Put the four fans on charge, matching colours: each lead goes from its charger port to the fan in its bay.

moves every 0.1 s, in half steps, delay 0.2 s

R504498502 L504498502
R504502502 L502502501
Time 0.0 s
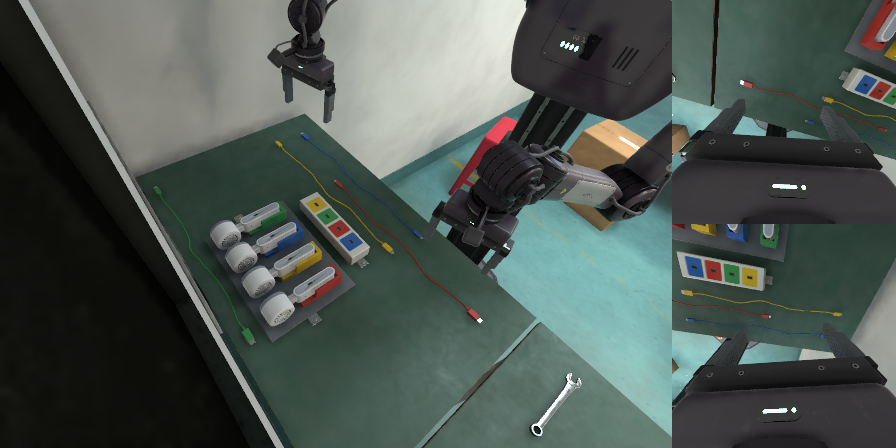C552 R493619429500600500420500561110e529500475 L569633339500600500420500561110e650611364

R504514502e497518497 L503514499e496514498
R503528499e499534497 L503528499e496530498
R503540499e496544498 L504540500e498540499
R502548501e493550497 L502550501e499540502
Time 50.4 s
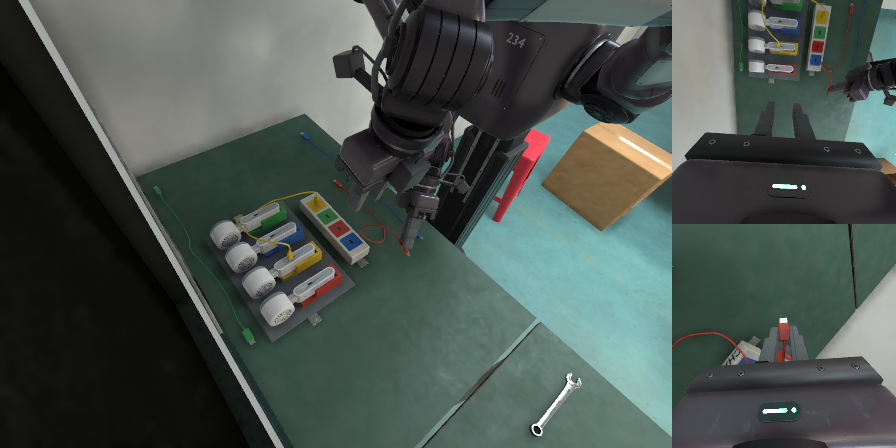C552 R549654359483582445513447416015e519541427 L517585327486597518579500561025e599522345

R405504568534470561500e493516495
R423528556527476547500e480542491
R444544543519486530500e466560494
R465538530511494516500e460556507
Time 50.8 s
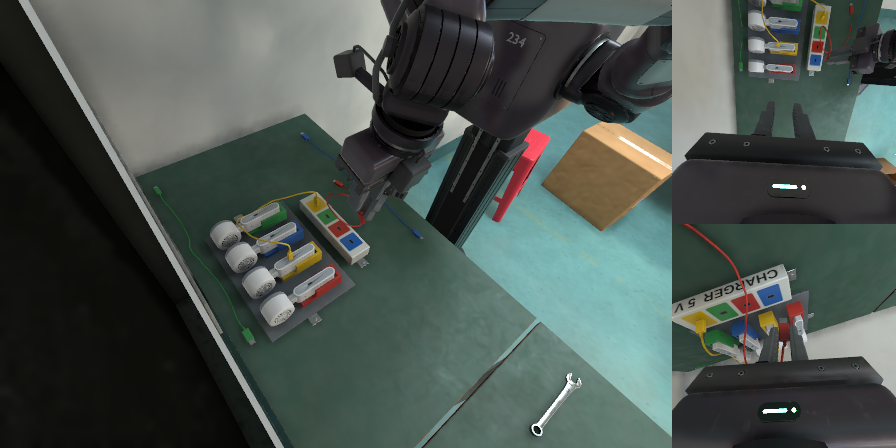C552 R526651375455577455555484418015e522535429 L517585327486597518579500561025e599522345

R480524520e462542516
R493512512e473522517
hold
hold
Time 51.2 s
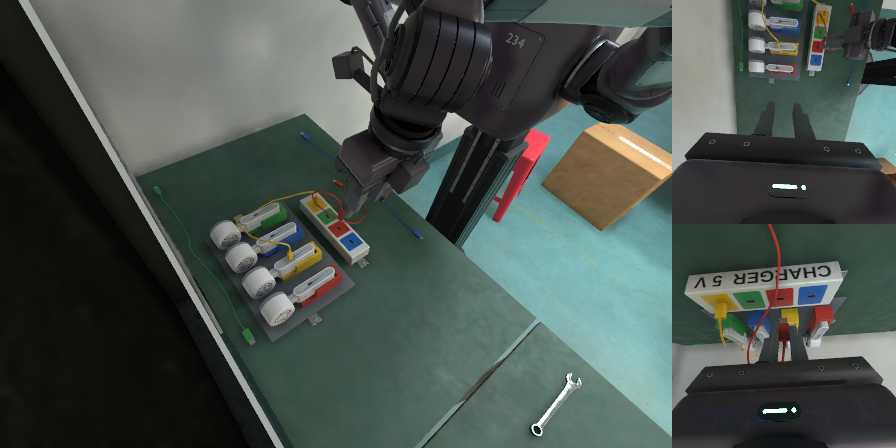C552 R516659382447574459562501421015e514546430 L517585327486597518579500561025e599522345

hold
hold
hold
hold
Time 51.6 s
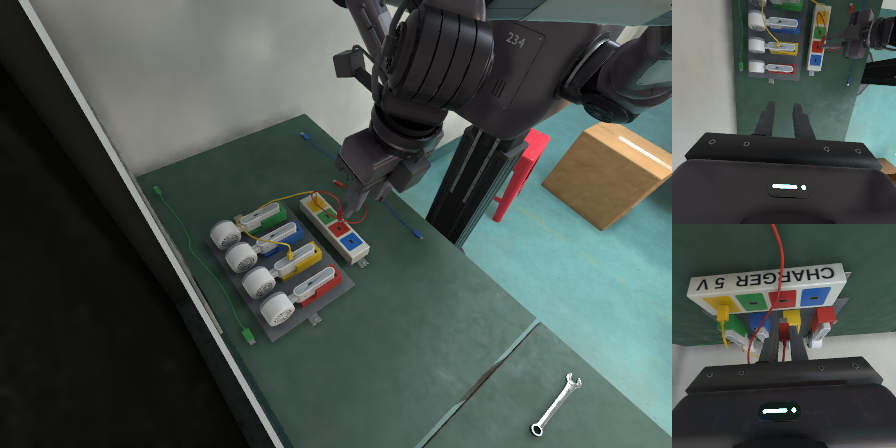C552 R516659382447574459562500421015e513547431 L517585327486597518579500561025e599522345

R502500501
hold
hold
hold
R501506503e492512503
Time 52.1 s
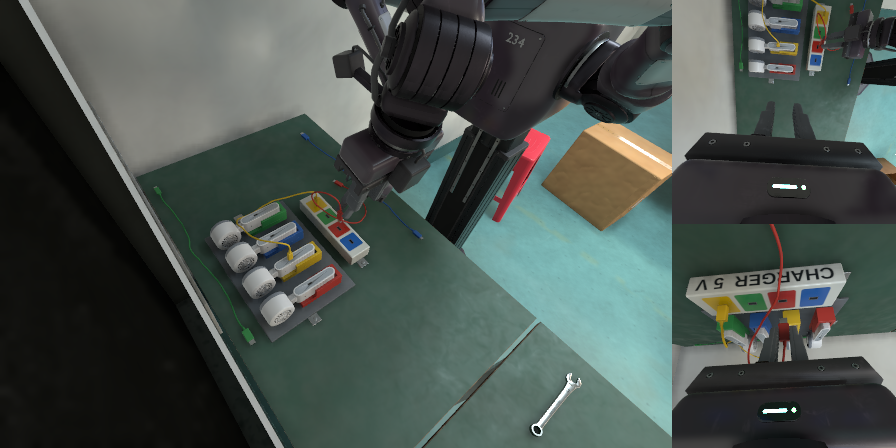C552 R516659382447574459562500421015e513547430 L517585327486597518579500561025e599522345

R503514503e484524506
R504524502e479538508
R502530501e479546508
R501528503e480542511
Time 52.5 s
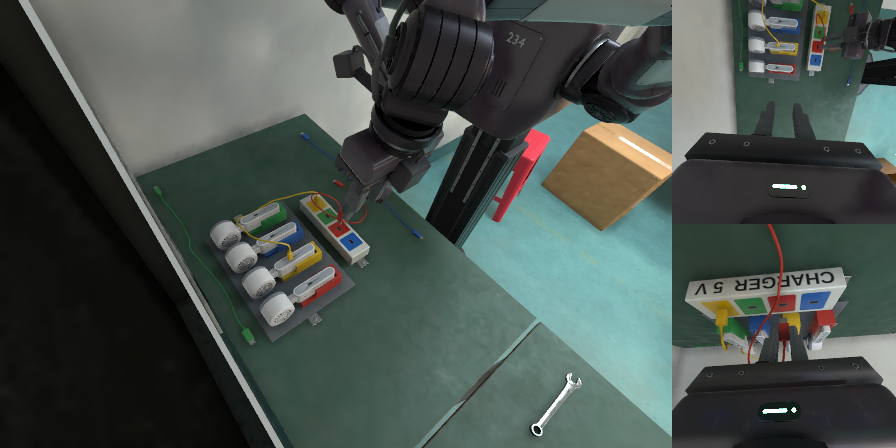C552 R517662382447574459562500421015e512550431 L517585327486597518579500561025e599522345

R501520503e484530512
R503514503e490522509
R504512502e490524509
R504516502501500498500e489522510
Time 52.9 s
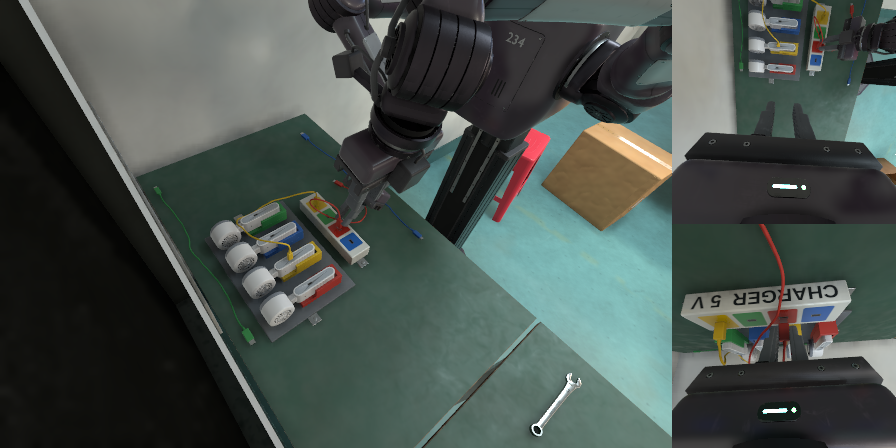C552 R516667382447574459562500421015e508559432 L517585327486597518579500561025e599522345

R503520503e489522510
R503520503e488524512
R503516503e489522510
R503516503
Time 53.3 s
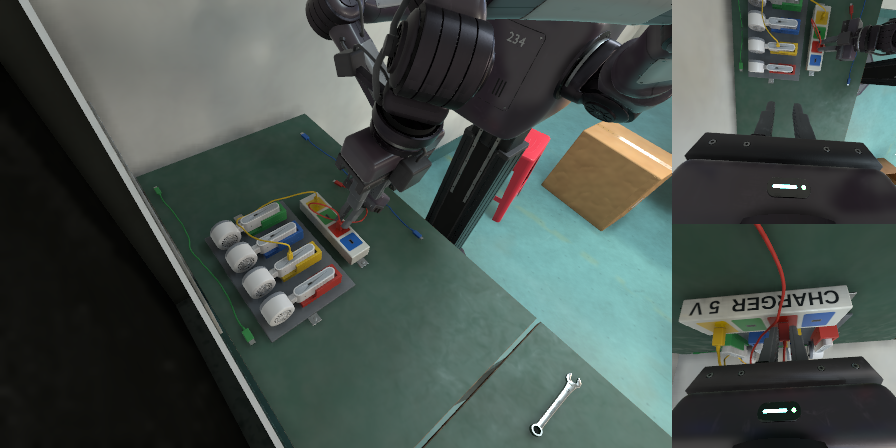C552 R517669382447574458562500421015e506563434 L517585327486597518579500561025e599522345

hold
R503510503e492506508
R503504503e488508512
Re492506514
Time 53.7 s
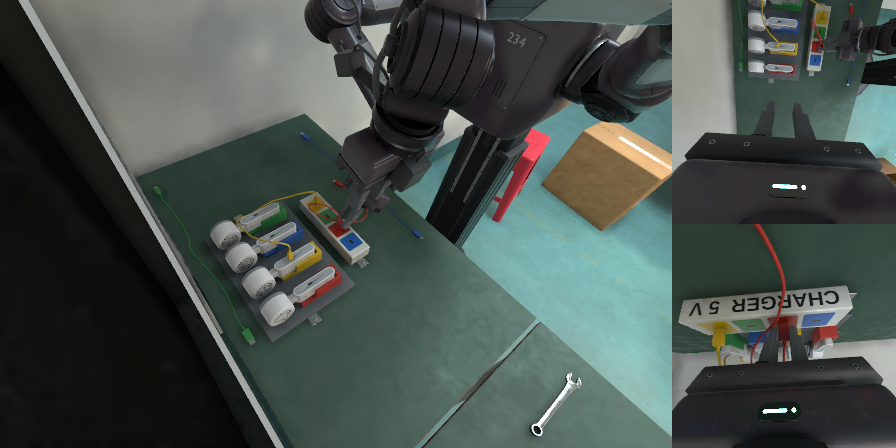C552 R517670382446573458562500421015e505566435 L517585327486597518579500561025e599522345

R503502503
hold
hold
R502498501500500500500
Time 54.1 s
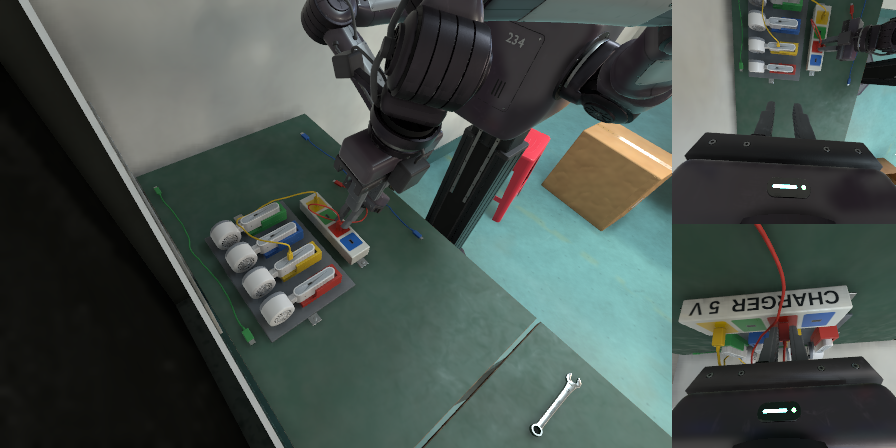C552 R516669382447574459562500421015e503567437 L517585327486597518579500561025e599522345

hold
hold
hold
R501498503500500500514
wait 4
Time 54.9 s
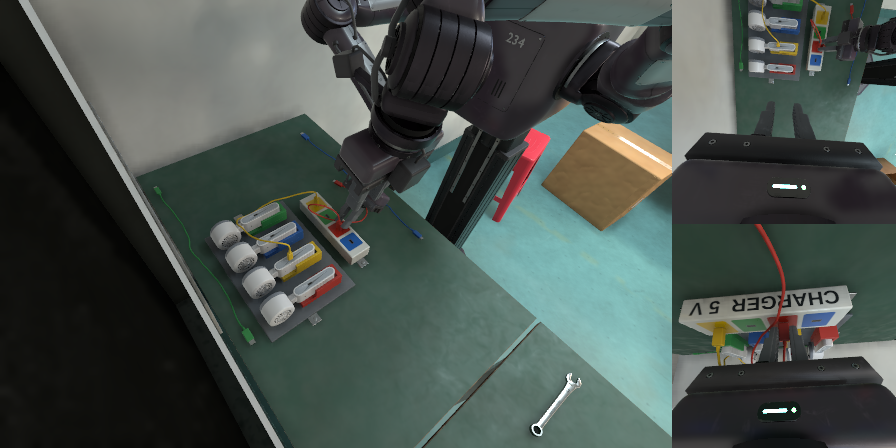C552 R516669382447574459562500421015e503567437 L517585327486597518579500561025e599522345

hold
hold
hold
R508492506 L503500503500500500505
R515484511
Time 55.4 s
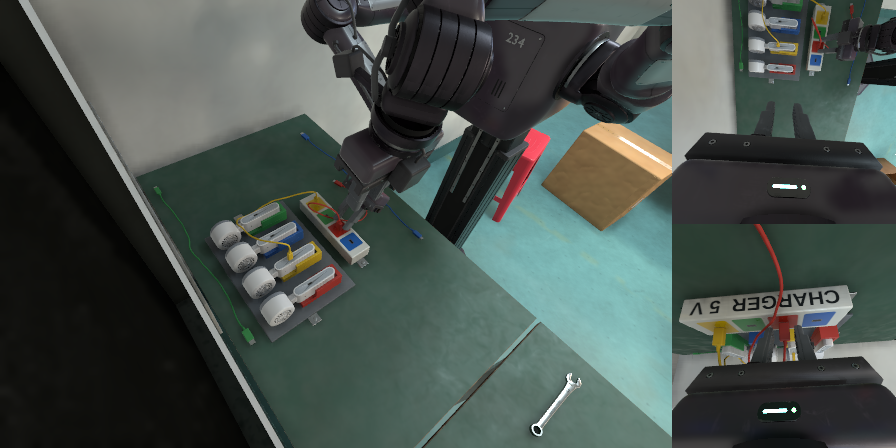C552 R516669382447574459562500421029e503567437 L517585327486597518579500561025e599522345

R523468517
R530448522501502498500e503478499
R528430521498504495500e514436493
R520414515496510489500e517398505 L502502505
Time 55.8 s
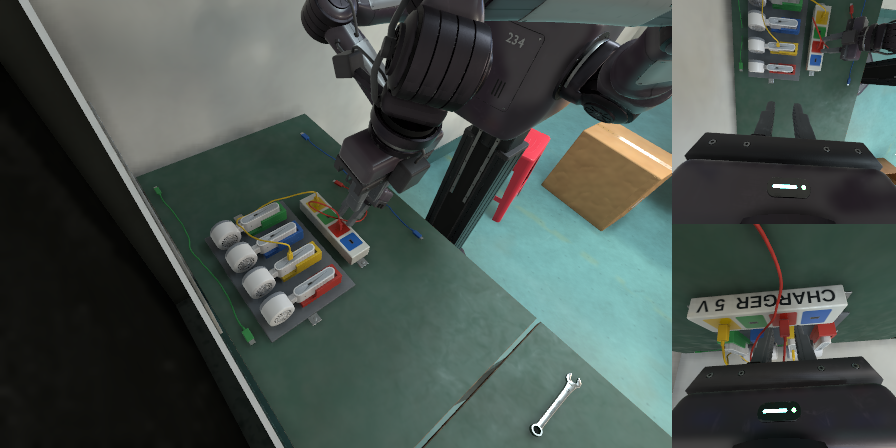C552 R519666384447574459562500421029e504566437 L517585327486597518579500561029e599522345

R505402509492522474500e492402558 L503510519501498503500
R491392500486534461500e463428608 L503522538502496505500
R467394496484544452500e455456638 L503544569506494507500
R444400493484550447500 L500560596509492510500
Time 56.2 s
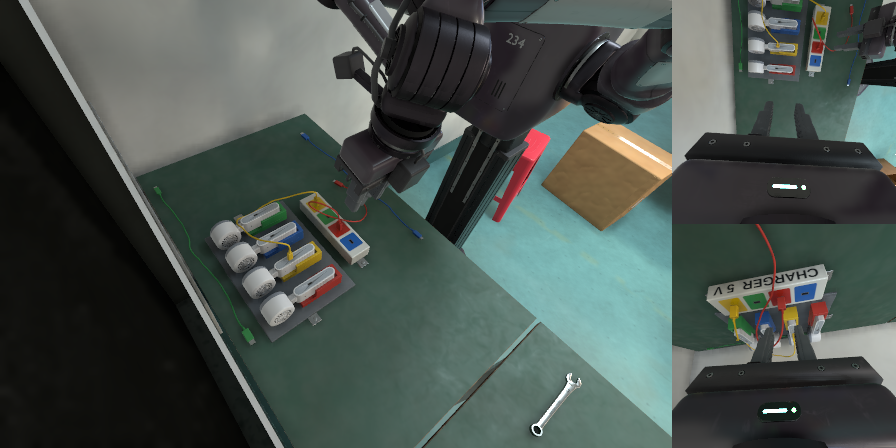C552 R523648387452578461554491416029e505548441 L517586328486597518579500562030e600523343

R429404488488554447500 L500566609510492513500
R420406489492554448500 L500568614511492516500
R418406488496556450500e502486551 L502570615512490516500e513554464
R420408489500558450500e514466517 L502572615513490515500
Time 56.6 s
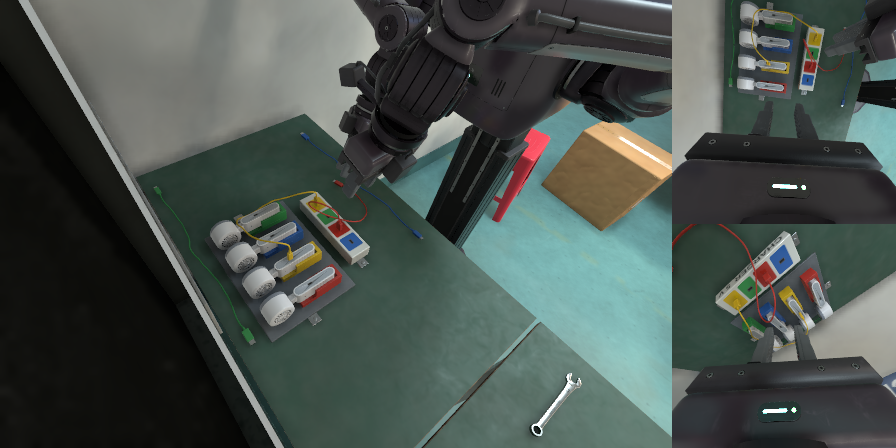C552 R512625385470589466512468406029e497541469 L517598347478595522575502566030e609531331

R422406490504560451500e527446488 L503572613513492515500
R423408490507560455500e537438460 L502572615511492514500
R426412489511556459500e547440433 L503572613512492512500
R432418492512552462500e555446409 L502570610514492513500
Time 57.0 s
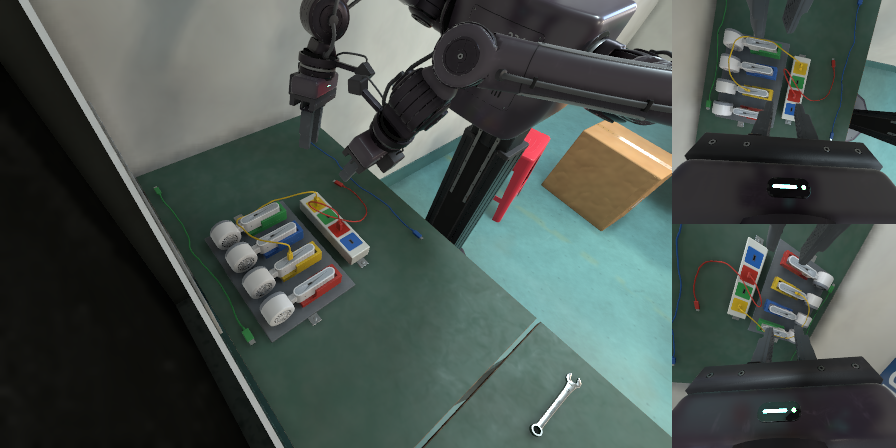C552 R493605382493596474459473413029e500534475 L517614372465589528570505571030e611542324

R449434493509540474500e550462411 L502570610514492513500
R469454495506526485500e537484426 L503572613512492512500
R487478499503512493500 L505574613511492514500
L503576613511494514500
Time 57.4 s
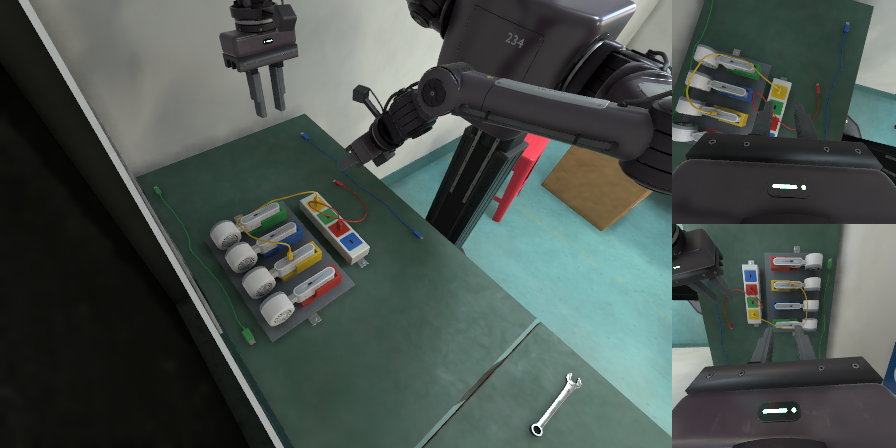C552 R478587380512598481425496434029e511523460 L516629397455583534564504577030e602553325

L502580599512494512500e445582531
R503500503500500500500 L500584579512492512500e459580528
L501586557512494512500e476580525
L502586540509496510500e486576522
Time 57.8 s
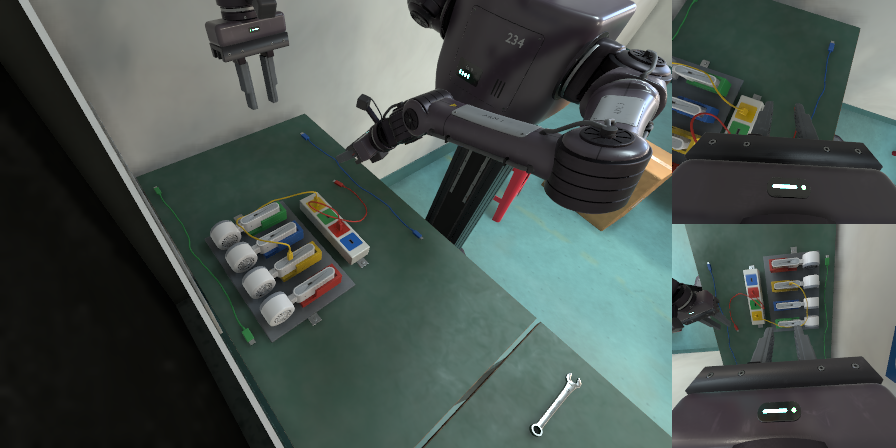C552 R476585380514597482421500439029e513522455 L516646420445574539559502580030e588569331

L502568525504498506500
R504500500 L503546514
L504524506499500502500
hold
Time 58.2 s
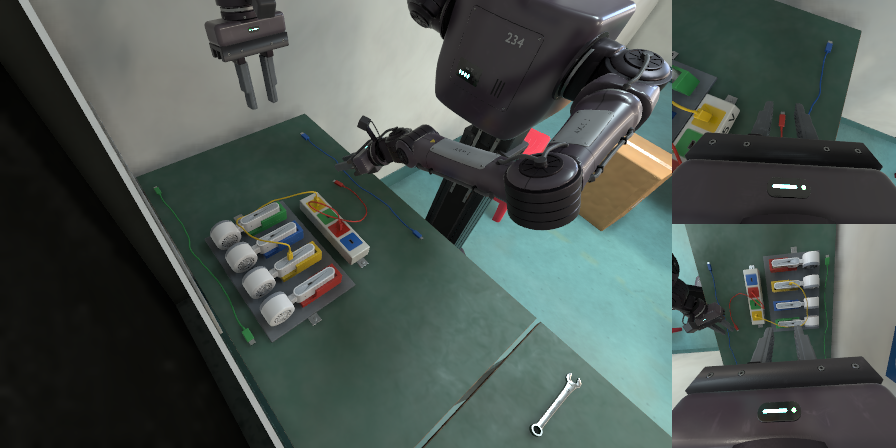C552 R476585380514597482421500439029e513522455 L516662430439568541556500583030e584584336

hold
hold
hold
hold
R505500502 L501500498
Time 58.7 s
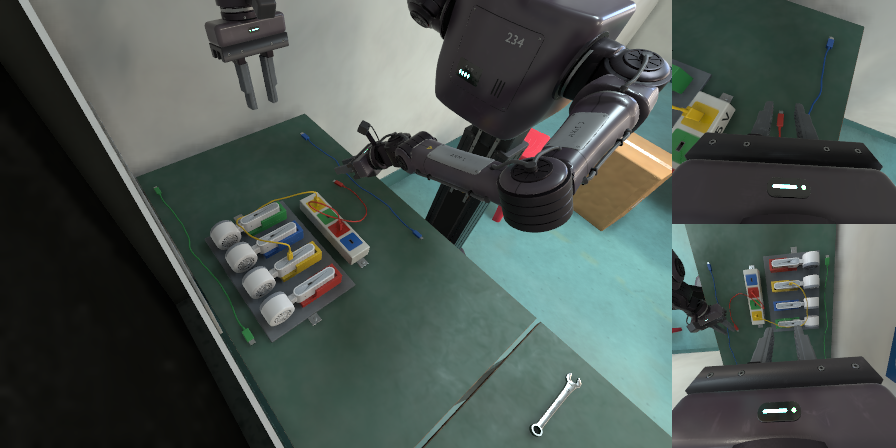C552 R476585380514597482421500439029e513522455 L516666431438567541556500583030e584586337

L500498496
L502498496
hold
hold
L503510499
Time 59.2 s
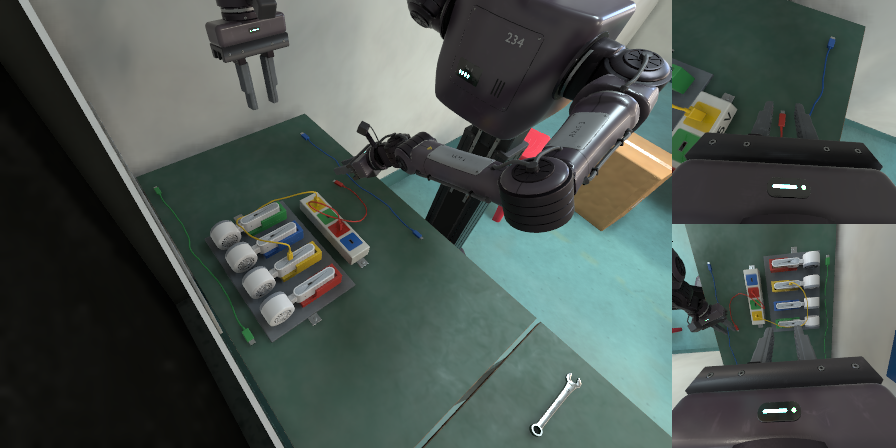C552 R476585380514597482421500439029e513522455 L516665431438567541556500583030e584586336

L503522499
L504540500502502501500e499520508
L504552500e500526511
L504552500e499528513
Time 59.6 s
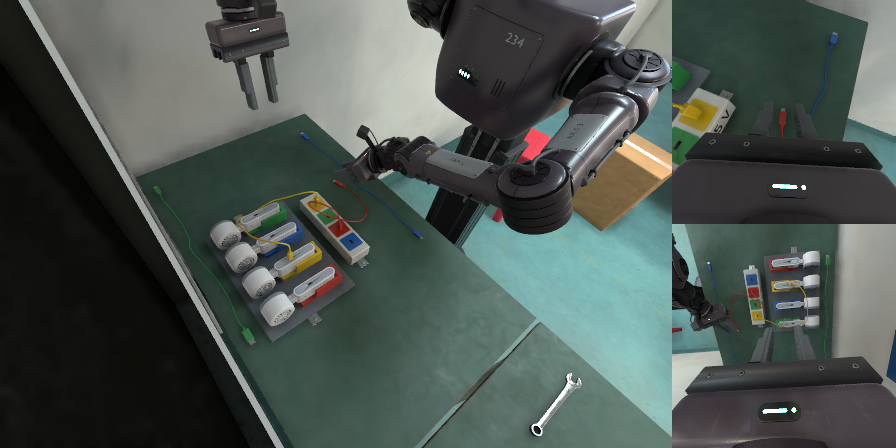C552 R476585380514597482421500439029e513522455 L516669430438567541556500583030e584588337

L502542501
L502526501
L503512499
L503504499
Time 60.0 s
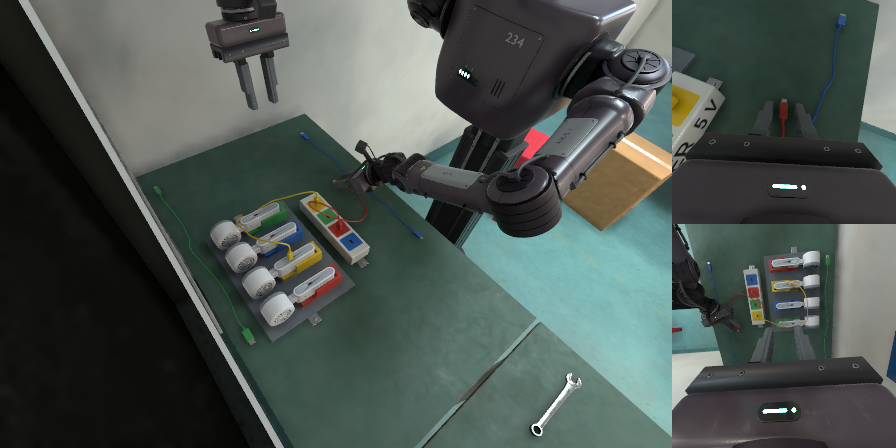C552 R476585380514597482421500439029e513522455 L516680430439567542556500583030e584593339

hold
hold
L502500501500500500470
hold
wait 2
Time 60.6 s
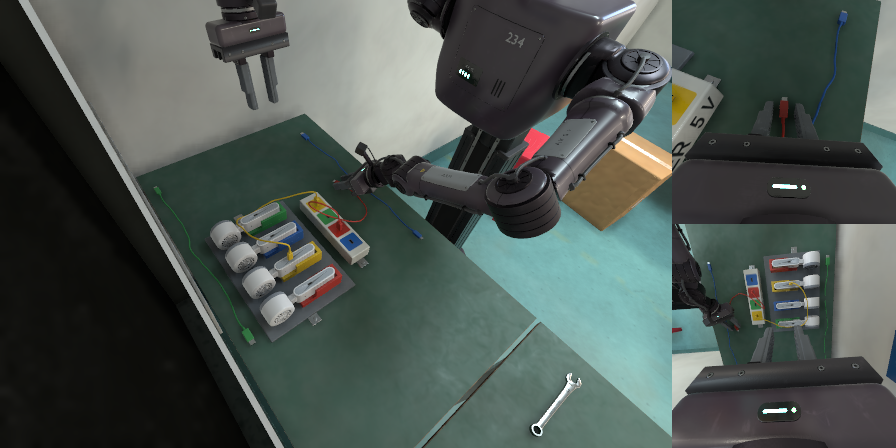C552 R476585380514597482421500439029e513522455 L516681430438567542557500583030e584594340

hold
hold
hold
hold
L504486502
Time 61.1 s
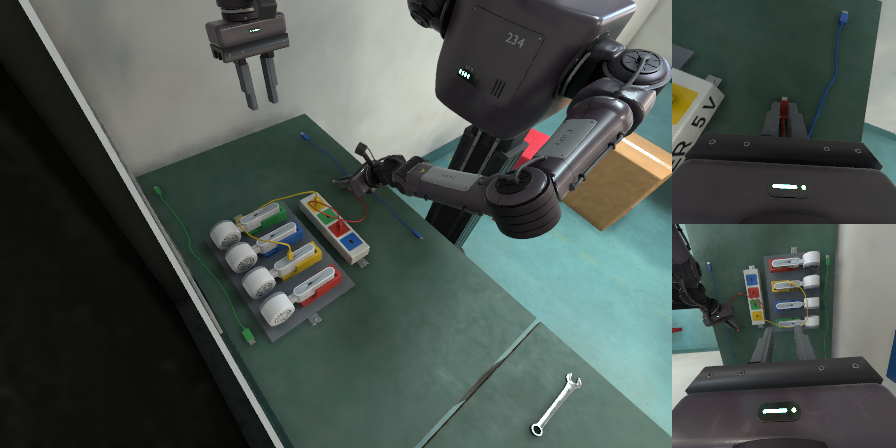C552 R476585380514597482421500439029e513522455 L516681430438567542556500583012e584594340

L504468502500502500500
L500442500494506504500e497462488
L502422501488514508500e490438487
L502414496473534517500e486416492
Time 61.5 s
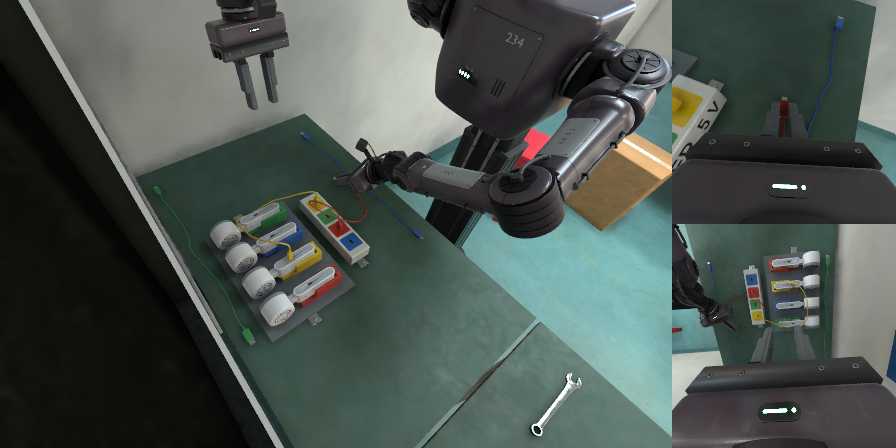C552 R476585380514597482421500439029e513522455 L517676430439567542557501582012e585593339

L500418485458552527500e489396491
L493432460449562532500
L488452432445568535500
L484464408446572538500e537424475
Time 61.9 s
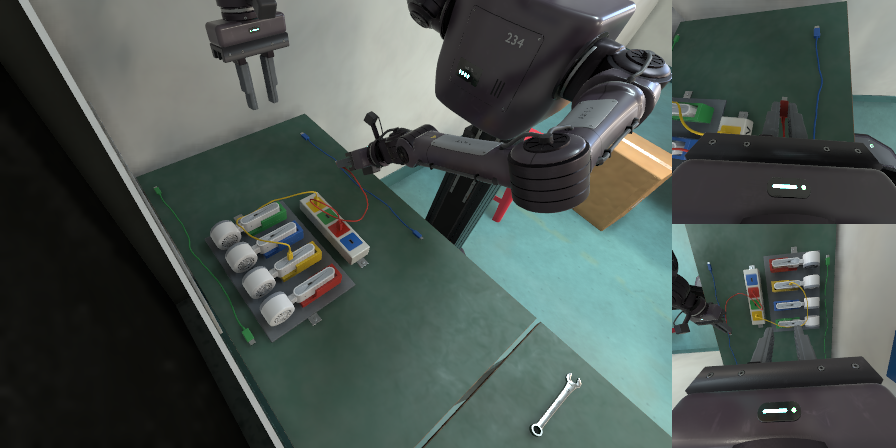C552 R476585380514597482421500439029e513522455 L516658428441568544576529558012e582575336

L482472396448572538500e550456465
L481476393448572538500e557486459
L481478393448572538500e556498461
L481476393449572541500e550494470
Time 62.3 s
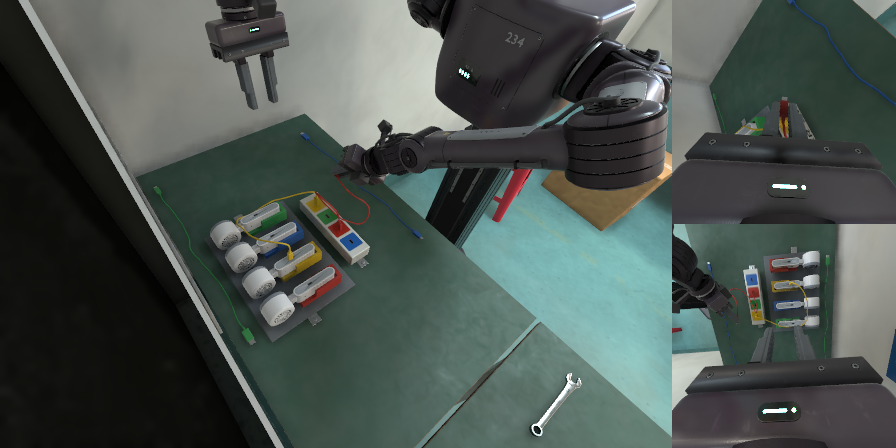C552 R476585380514597482421500439029e513522455 L512651407446571546577563494012e590558331

L481476393451574542500e540496478
L481478393452574540500e531496485
L479476393453576543500e522498490
L480476395455576544500e511496496
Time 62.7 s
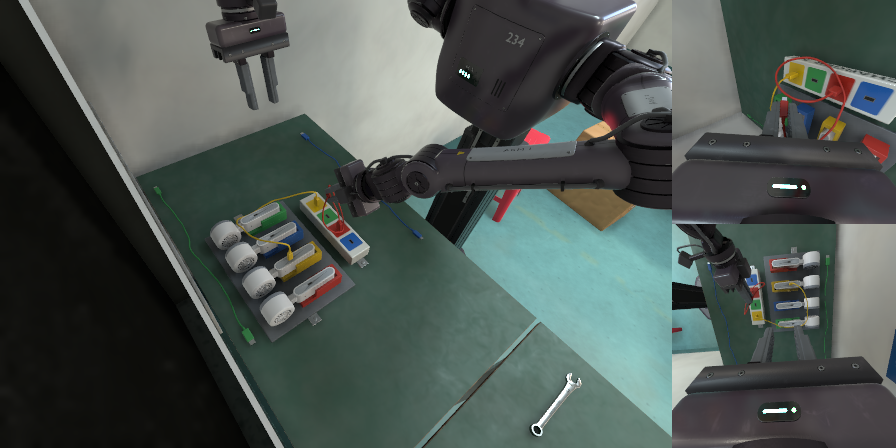C552 R476585380514597482421500439029e513522456 L508646383450572548536567435012e602556324

L480478395456576542500e500500500
L483488403456576542500e489504504
L485504415457576542500e480512506
L487524431462572542500e470526509
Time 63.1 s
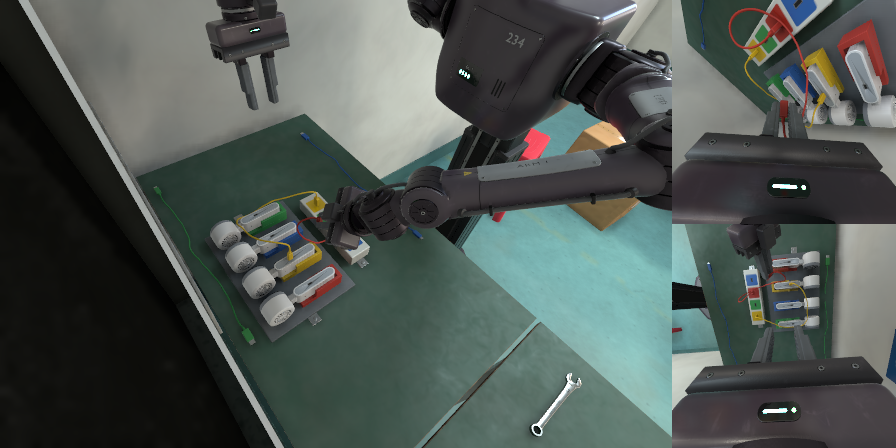C552 R476585380514597482421500439029e513522456 L503641359455574550472541413012e606555322

L490544443469562537500e467538510
L491552450478542525500e467540512
L493550456487522514500e468540512
L494536469
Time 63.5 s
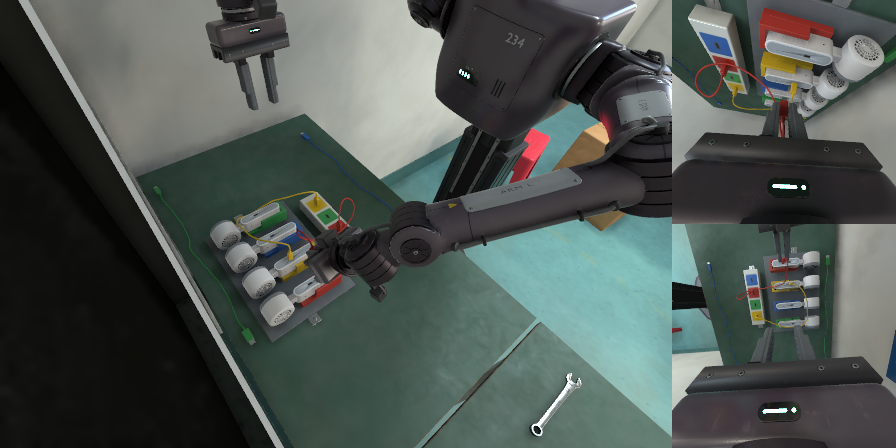C552 R476585380514597482421500439029e513522456 L500648344460575552425505434012e601560323

L497522481497502501500
L501510492
hold
hold
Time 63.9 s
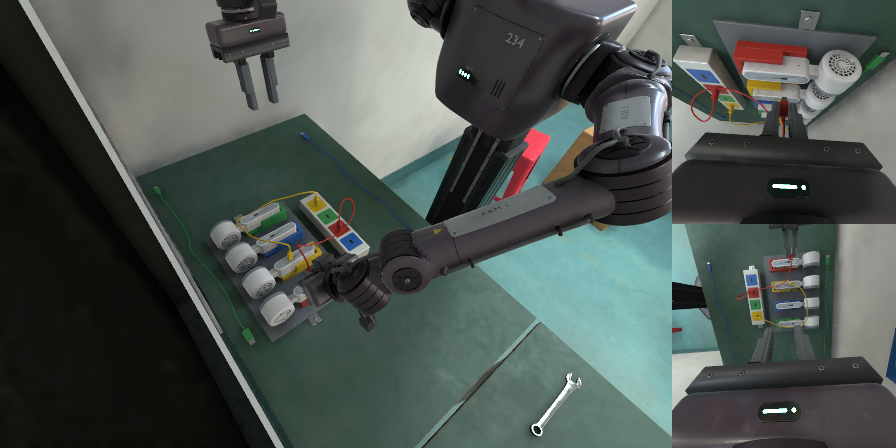C552 R476585380514597482421500439029e513522456 L499655337460576551421500439012e596565325

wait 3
L501496503
hold
hold
L503498503
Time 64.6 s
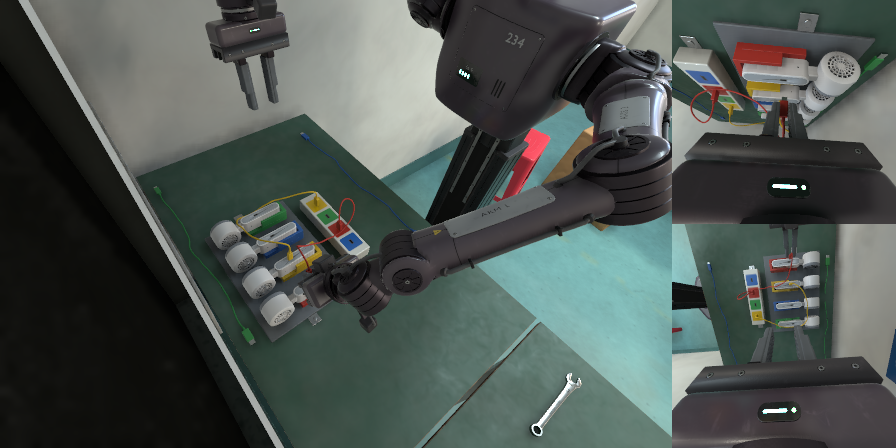C552 R476585380514597482421500439029e513522456 L499656337460576551421500439012e596566325

hold
hold
L504506502
L504516502
L505526504502500501500
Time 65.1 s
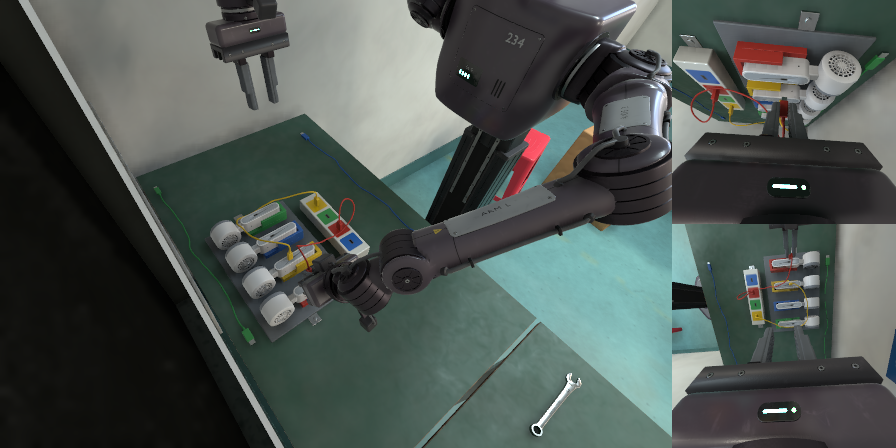C552 R476585380514597482421500439029e513522456 L499655337460576551421500439012e596566325

L505532504
L503526503
L504520502
L503516503
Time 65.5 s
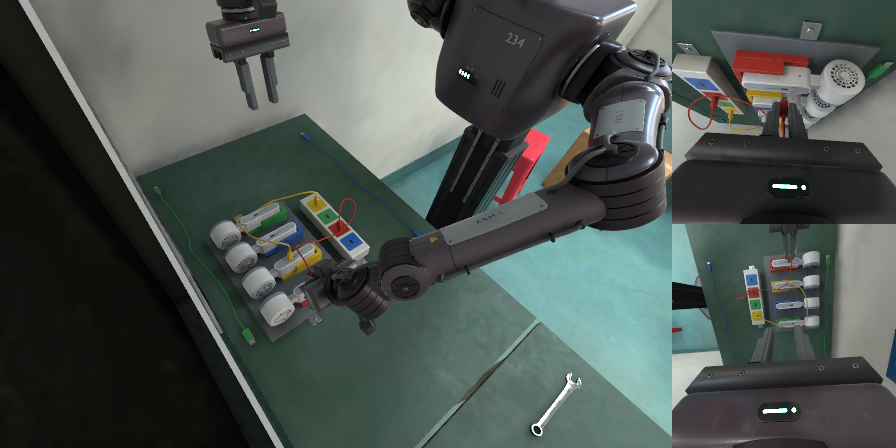C552 R476585380514597482421500439029e513522456 L499661338460575552421500439012e596569326

L503514503
L503520503
L503528503
L504532502
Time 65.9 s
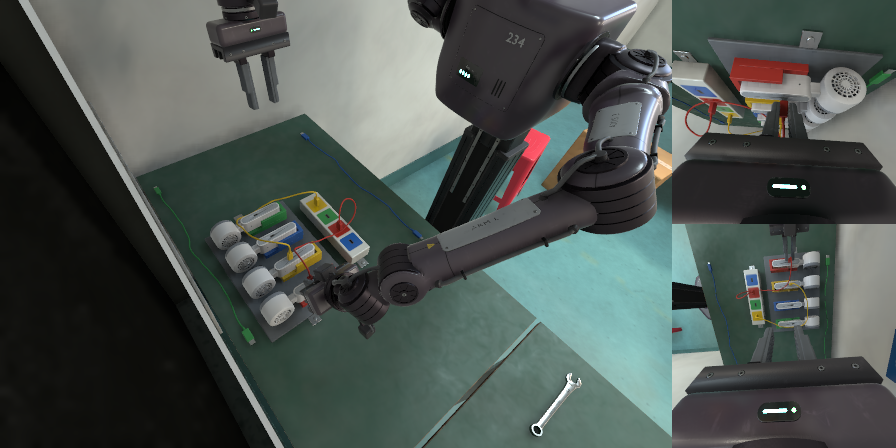C552 R477584380514597482421500439029e513522456 L500664338459575552421500439012e595571326

L502532501
hold
L504524502
L502514501
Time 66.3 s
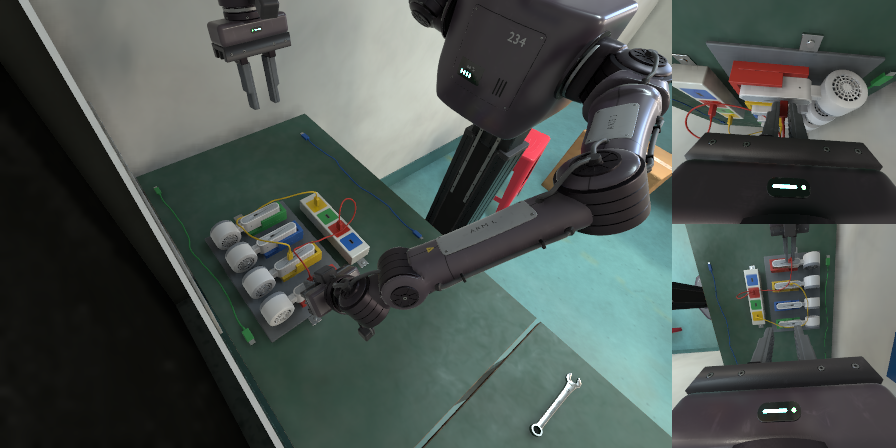C552 R477585380514597482421500438029e513522455 L500665338459574553421500439012e594574326

L502502501
L501500503
hold
hold
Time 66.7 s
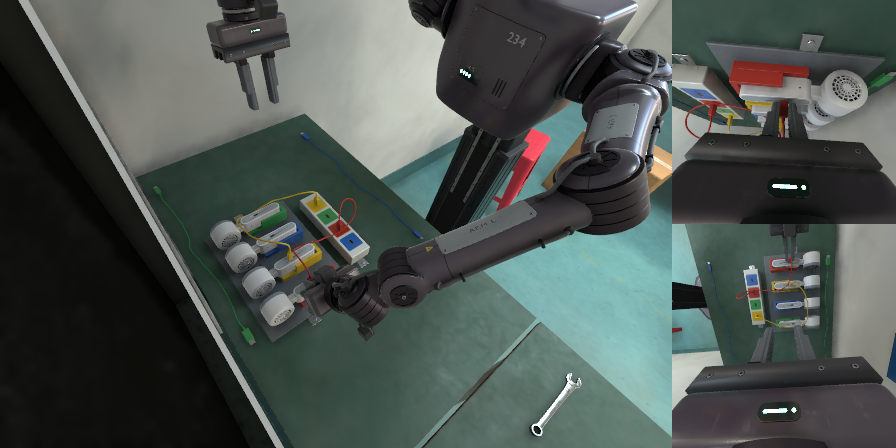C552 R476585380514597482421500439029e513522455 L500665338459575553421500439012e594573326

L505500502
hold
L504500502498500499514
hold
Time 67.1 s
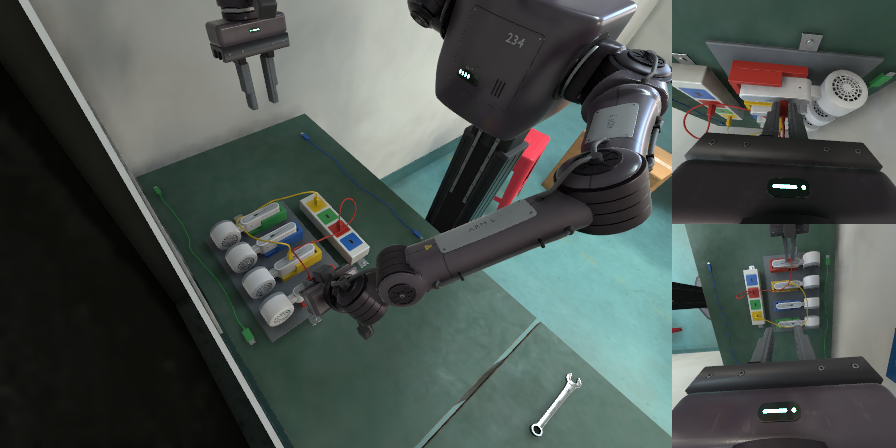C552 R476585380514597482421500439029e513522456 L499665338459575552421500439012e595572326

hold
hold
hold
L501496503500500500500
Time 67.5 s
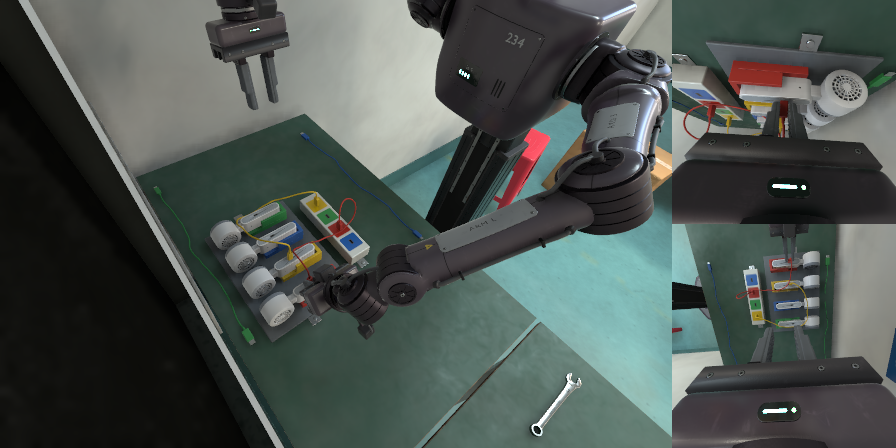C552 R476585380514597482421500439029e513522456 L499665338459575552421500439012e595572326

hold
hold
hold
L506490496500500500509
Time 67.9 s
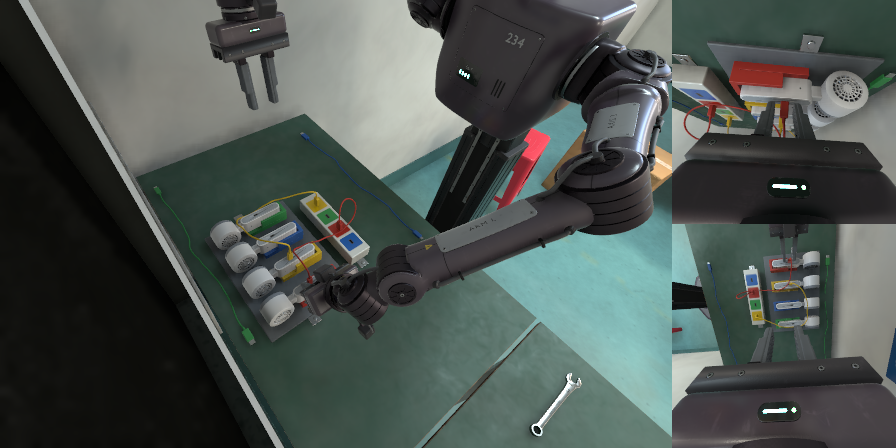C552 R476585380514597482421500439029e513522456 L500665338460576552421500439026e595572326

L511480490
L517464481e514492489
L523446477
L520428478503496497500
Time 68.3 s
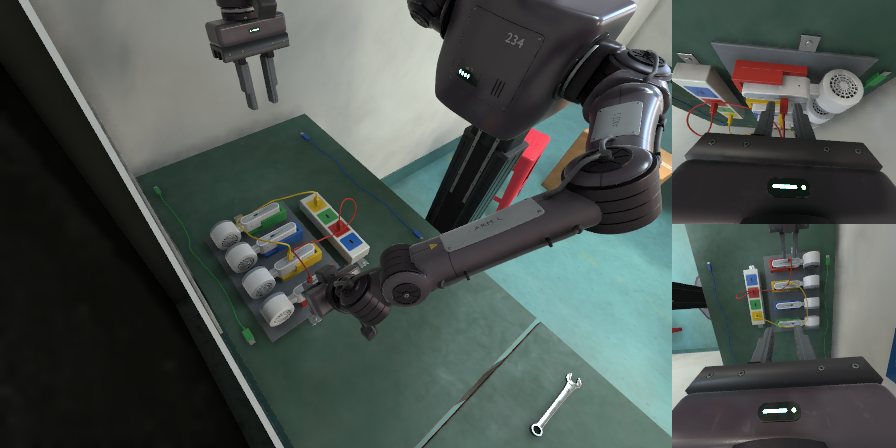C552 R476585380514597482421500439029e513522456 L501662336460576552421500439026e596570325

L515414487508488492500
R503500503 L507406503514474482500
L502406525523460473500
L500432561530450465500
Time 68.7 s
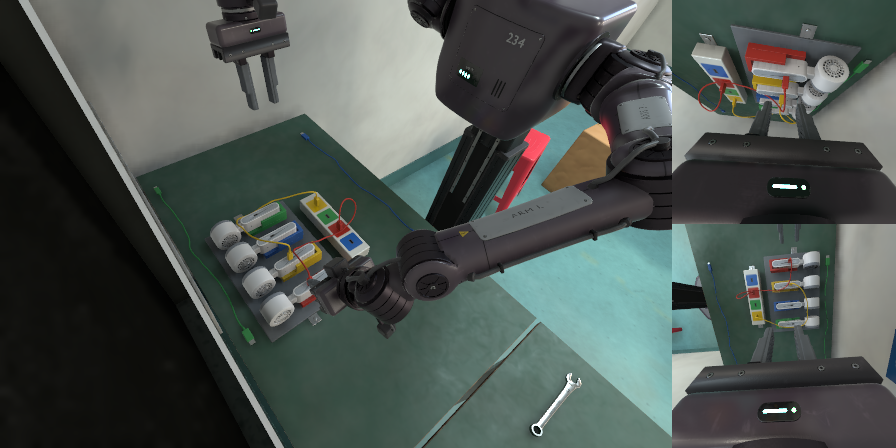C552 R476585380514597482421500439029e513522456 L504646332459575552426506433035e603563322

L500464594532446462500
L501490618533444460500
L499502626534444462500
L501506632535444461500
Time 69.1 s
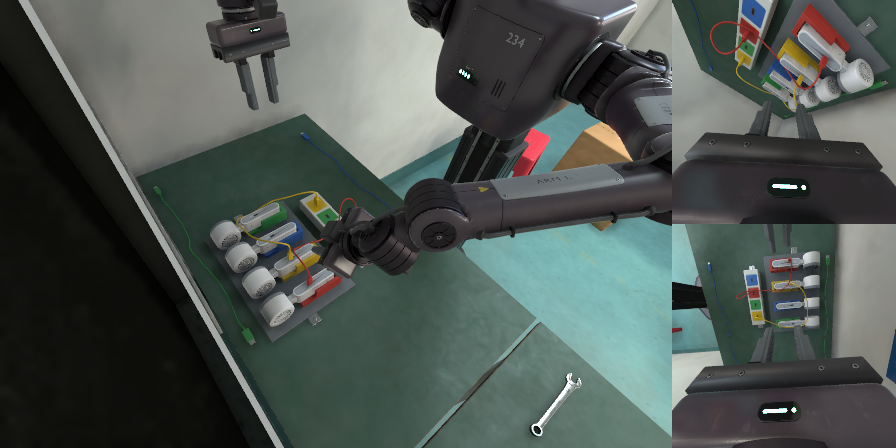C552 R476585380514597482421500439029e513522456 L504634347459574553462538416035e608559320

L501506633535444461500
L501506633535444461500e467536510
L501506633535444461500
L501506633536444459500
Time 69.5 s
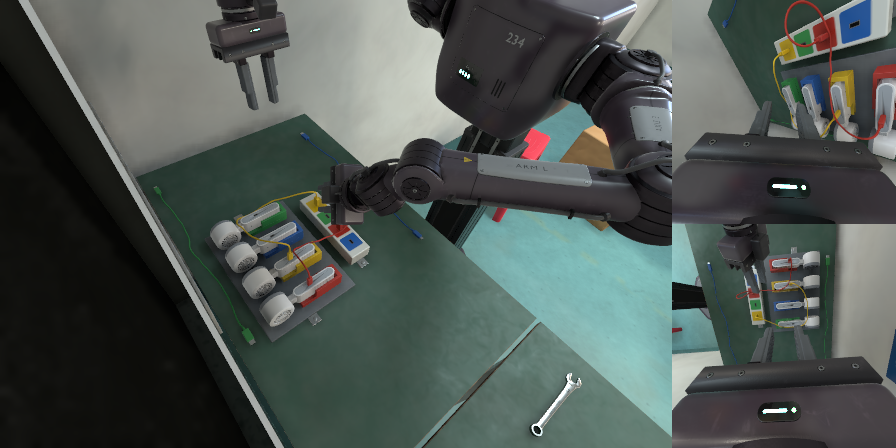C552 R476585380514597482421500439029e513522456 L504635376458573554513564424035e607568320

L501508633536444459500
L501506632536444459500
L503506632536446459500
L501506632536446459500e438544556
